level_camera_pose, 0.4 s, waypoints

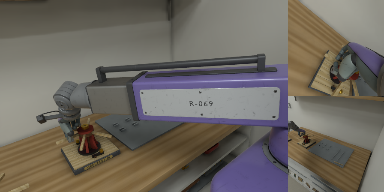R -301 408 636, 2 100 -2, -53 3 85, 0, tips 18 37 103, 19 58 103, 7 32 71, -8 28 65, -17 31 57. Base. Camera 498, -3 37 93, 100 7 0
R425602409502600498447503585000t500500500i500500500m500500500r500500500l500500500 B500500500

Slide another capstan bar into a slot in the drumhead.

R425602409502600498447503585002t499494500i499505501m500501507r501501506l500500505
